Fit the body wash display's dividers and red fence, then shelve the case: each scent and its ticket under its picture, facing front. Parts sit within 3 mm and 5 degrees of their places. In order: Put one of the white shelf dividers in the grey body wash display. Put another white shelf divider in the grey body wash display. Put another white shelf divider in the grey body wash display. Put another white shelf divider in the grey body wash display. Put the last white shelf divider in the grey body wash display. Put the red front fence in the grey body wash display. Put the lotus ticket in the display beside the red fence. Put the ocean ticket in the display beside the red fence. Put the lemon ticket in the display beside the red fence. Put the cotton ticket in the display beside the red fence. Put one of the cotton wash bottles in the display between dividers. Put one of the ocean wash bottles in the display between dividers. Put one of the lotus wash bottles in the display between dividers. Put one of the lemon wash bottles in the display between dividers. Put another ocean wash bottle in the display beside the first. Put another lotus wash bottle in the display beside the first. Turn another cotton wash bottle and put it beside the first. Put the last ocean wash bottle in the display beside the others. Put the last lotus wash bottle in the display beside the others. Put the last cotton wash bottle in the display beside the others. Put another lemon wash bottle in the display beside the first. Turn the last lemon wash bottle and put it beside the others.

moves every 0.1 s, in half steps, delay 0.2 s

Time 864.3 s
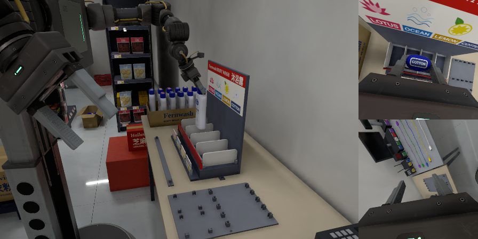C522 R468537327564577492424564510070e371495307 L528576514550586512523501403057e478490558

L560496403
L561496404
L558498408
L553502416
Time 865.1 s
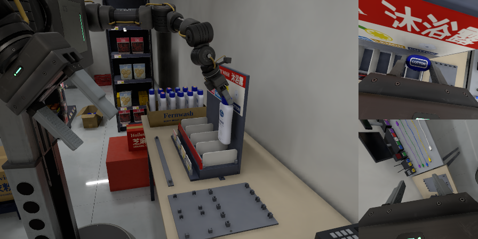C522 R468537327564577492424564510070e371495307 L549577480550586512522500403057e483496520

hold
hold
hold
hold
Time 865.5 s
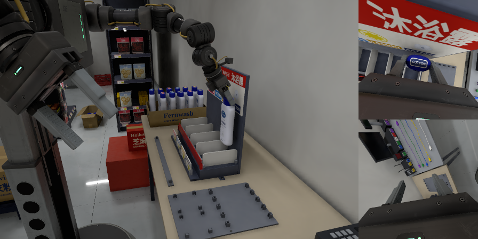C522 R468537328564577492424564510070e371495307 L549577480551585512522500403057e483496519

hold
hold
hold
hold
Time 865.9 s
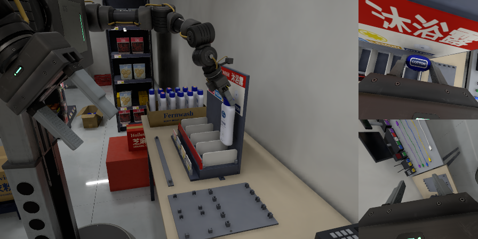C522 R468537327564577492424564510070e371495307 L549577480551585512522500403057e483496519

hold
hold
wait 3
L497506499
L497514499
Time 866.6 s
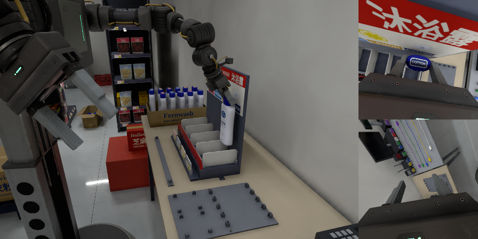C522 R468537327564577492424564510070e371495307 L549577480551585512522500403057e483496519

L497524499
L498530501
L497544499
L498554501
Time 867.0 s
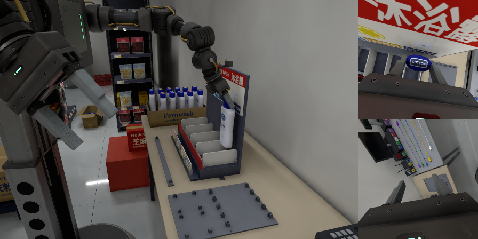C522 R468537327564577492424564510070e371495307 L549583480551585512522500403057e482499518

L498558501
L498552501
L497538499
L497522499
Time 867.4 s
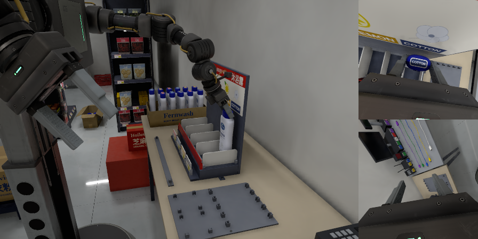C522 R468537327564577492424564510070e371495307 L549594480551585512522500403057e481507516

hold
L498500501
hold
hold
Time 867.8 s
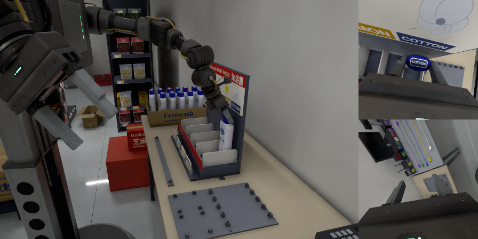C522 R468537327564577492424564510070e371495307 L549597480551585512522500403057e481510516

L500502500500500500515
hold
hold
hold
L498496501
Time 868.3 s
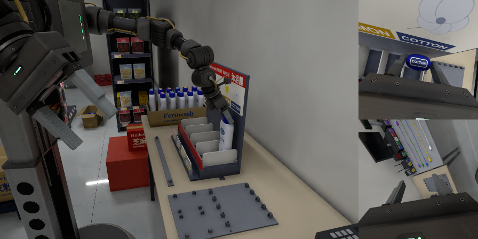C522 R468537327564577492424564510070e371495307 L549597480551585512522500403072e481510516

L494484500
L487466501e506468510
L472440505
L457424517
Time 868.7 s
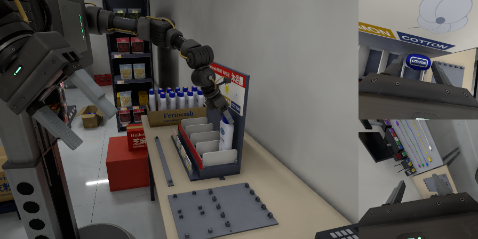C522 R468537327564577492424564510070e371495307 L548595480551585512522500403072e482507517

L446440548
L438472577501500497500
L436494597501502497500
L434500600501502497500
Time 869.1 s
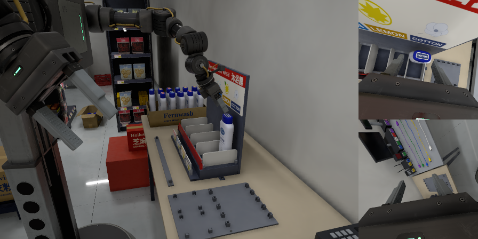C522 R468537327564577492424564510070e371495307 L539583485551585512522500403072e483497531

L435504602501502497500
L434504598
L434502598501500497500e471492598
L434500598500500496500e466490598
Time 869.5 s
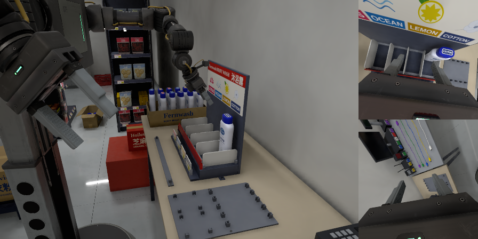C522 R468537327564577492424564510070e371495307 L525583508554583511521500402072e479496553

L434502600500502496500e457494601
L434504600501502497500
L436502599
L436502597501500497500
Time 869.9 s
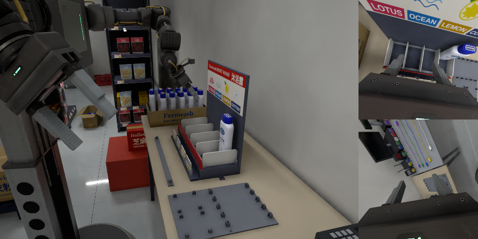C522 R468537327564577492424564510070e371495307 L514583525557582511520500402072e471495574

L436502597501502497500
L433502596500502496500
L436502597e378514609
L434506600501500497500e359518606
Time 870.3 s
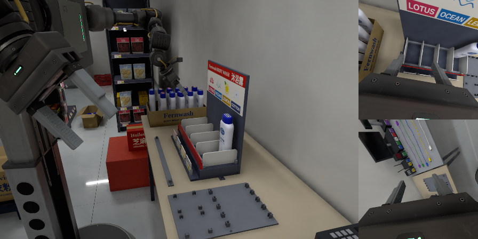C522 R468537327564577492424564510070e371495307 L501583545558581511519500402072e454497596

L436508597501502497500e339520597
L436510597500502496510e321520585
L436514593500502496500
L435516595500502496500
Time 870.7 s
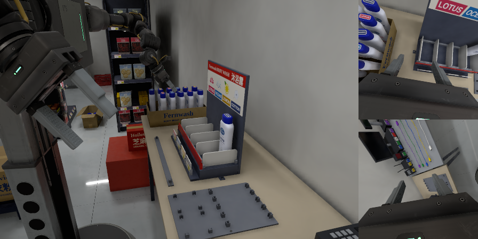C522 R468537328564577492424564510070e371495307 L486585567560579511518500402072e423501615

L437516596500502496500
L437516596500504496500
L437518596502504495500
L437518596
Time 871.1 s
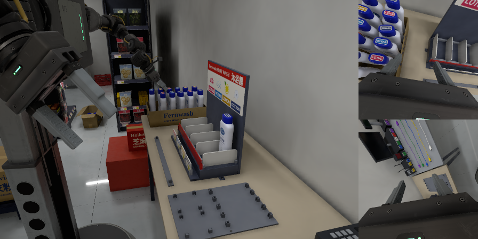C522 R468537327564577492424564510070e371495307 L473588587562577511517500401082e392501622

L437518596500502496500
L437518594500502496500
Re502500499 L437520594500502496500e433484488
L437520594500500496500e444488490
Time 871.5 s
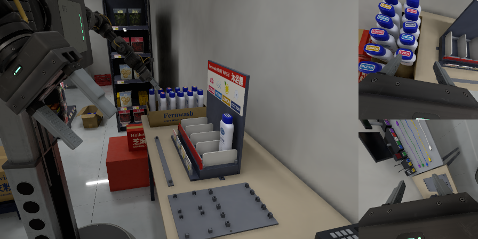C522 R468537327564577492424564510070e371495307 L462592604564576510516500401082e373496621

L439518594500500496500e456492492
L443518588e470490495
L455514565501502497500
L469510545
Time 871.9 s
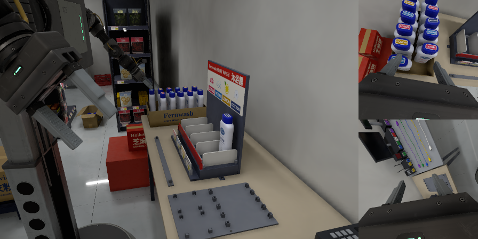C522 R468537327564577492424564510070e371494307 L450595623567574510515500401082e364494619

L486504523
hold
hold
hold
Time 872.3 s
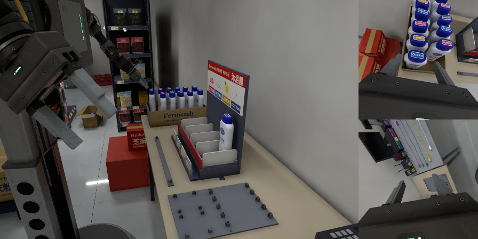C522 R468537327564577492424564510070e370494307 L445597631568573510514500401082e363494619

hold
hold
hold
L507510501500498500500
L514522503500496500500e537510511
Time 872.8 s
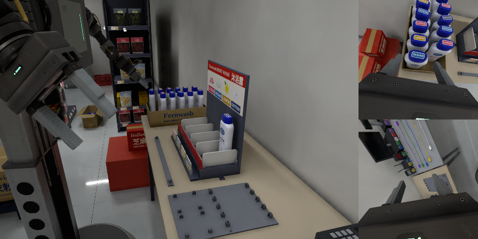C522 R468537327564577492424564510070e370494307 L445597631567573510514500401082e363494619

L524536506e563514518
L530546505500498500500e573520516
L530542505e560524510
L523530504
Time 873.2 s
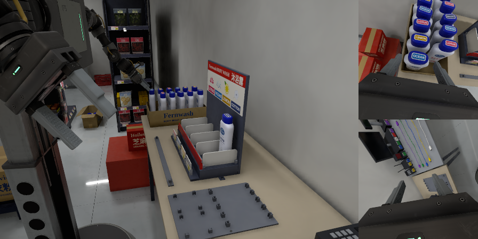C522 R468537327564577492424564510070e370494307 L449603632567573511516500401082e374496621

L512514502
hold
hold
L498500501500500500469
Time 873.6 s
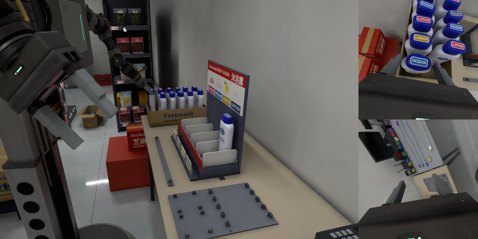C522 R468537327564577492424564510070e370494307 L452608632567573511516500401082e379499622

hold
hold
hold
hold
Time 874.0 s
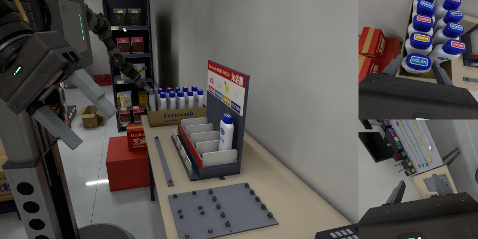C522 R468537327564577492424564510070e370494307 L452608632567573511516500401058e379499622

hold
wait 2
L500484500500500500490
L497466499
L497434499
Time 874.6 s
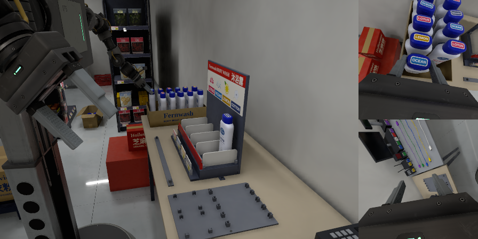C522 R468537328564577492424564510070e370494307 L452607632567573511516500401057e378499622

L494406496
L497386488
L501384476
L510400451501498497500
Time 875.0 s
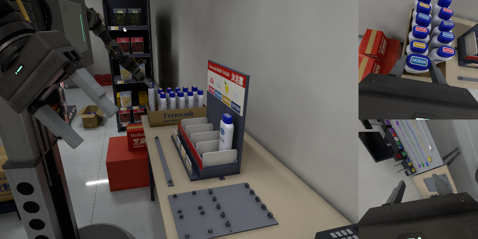C522 R468537328564577491424564510070e371494307 L451591632567574511517500401057e365490619

L520422427
L528452404499498498500
L532476397499496498500
L535492389
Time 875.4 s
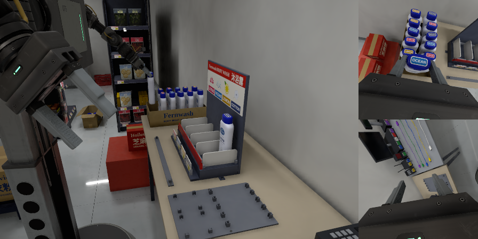C522 R468537327564577492424564510070e370494307 L454575619567573513518501402057e358484617

L537498388497496499500
L543500392
L551500397499498498500
L566500407
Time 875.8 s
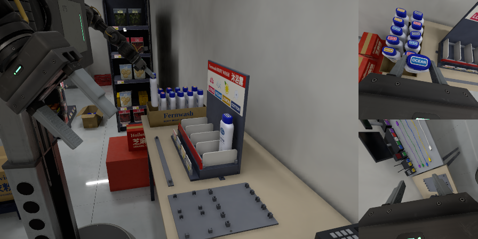C522 R468537328564577492424564510070e370494307 L461575597566573515521500402057e369490620

L578500415
L589500426497500499500
L595498430e657546482
L595496431e665530466
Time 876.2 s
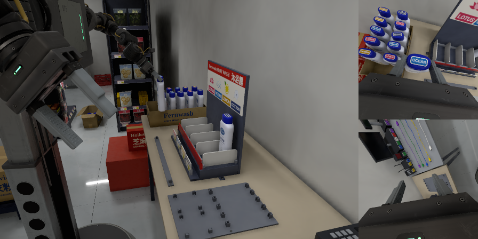C522 R468537328564577492424564510070e370494307 L476575579567573515521500402057e394502622

L593494430e663518454
L590496429e651512441
L590498429e639506433
L588498430e622502427
